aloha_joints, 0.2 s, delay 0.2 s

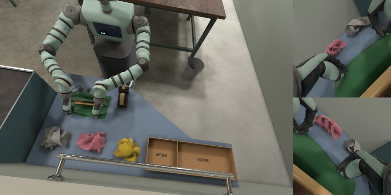R joints 80 40 -53 76 62 -78 76, 717 -116 16, 6 7 -100, 100 0 6, 0, tips 11 40 102, 16 45 104, 3 46 104. L joints 96 34 -77 70 69 -69 89, 716 39 16, 6 -7 -100, -100 0 -6, 0, tips 13 -41 102, 18 -44 105, 4 -47 105. Torso joints 118. Base. Camera 961 297 875, -44 5 -90, -12 99 11
[1.676, 0.598, -1.344, 1.218, 1.196, -1.209, 1.554, 0.00, 0.013, -0.041, 0.102, 0.018, -0.044, 0.105, 0.004, -0.047, 0.105, 1.394, 0.691, -0.917, 1.333, 1.087, -1.359, 1.329, 0.00, 0.011, 0.040, 0.102, 0.016, 0.045, 0.104, 0.003, 0.046, 0.104, 0.118, 0.000, 0.000, 0.000]

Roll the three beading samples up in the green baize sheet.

[1.700, 0.506, -1.313, 0.982, 1.278, -1.154, 1.363, 0.00, 0.015, -0.054, 0.095, 0.017, -0.034, 0.099, 0.004, -0.041, 0.102, 1.455, 0.621, -0.908, 1.129, 1.126, -1.296, 1.191, 0.00, 0.015, 0.053, 0.096, 0.017, 0.034, 0.099, 0.004, 0.041, 0.102, 0.118, 0.000, 0.000, 0.000]
